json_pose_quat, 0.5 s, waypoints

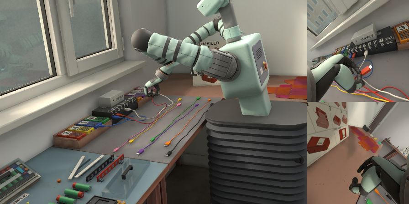R 377 -362 100, 4 -17 -98, -98 -18 0, 9, tips 15 24 90, 14 55 91, 6 36 62. L 473 89 102, 9 -13 -99, -77 -64 1, 0, tips 14 -29 91, 17 -41 92, 6 -37 58. Base. Camera -239 1489 573, 43 -85 -30, -90 -42 -8
{"right": {"position": [0.377, -0.362, 0.100], "rotation": [0.054, 0.767, -0.636, 0.069], "gripper": 0.009, "thumb": [0.015, 0.024, 0.090], "index": [0.014, 0.055, 0.091], "middle": [0.006, 0.036, 0.062]}, "left": {"position": [0.473, 0.089, 0.102], "rotation": [0.037, 0.904, -0.420, 0.069], "gripper": 0.000, "thumb": [0.014, -0.029, 0.091], "index": [0.017, -0.041, 0.092], "middle": [0.006, -0.037, 0.058]}, "base": [0.000, 0.000, 0.000]}

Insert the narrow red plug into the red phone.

{"right": {"index": [0.014, 0.056, 0.092], "middle": [0.006, 0.036, 0.063]}, "left": {"position": [0.529, 0.194, 0.102], "rotation": [0.024, 0.944, -0.321, 0.072], "thumb": [0.017, -0.045, 0.082], "index": [0.019, -0.027, 0.081], "middle": [0.006, -0.037, 0.055]}}
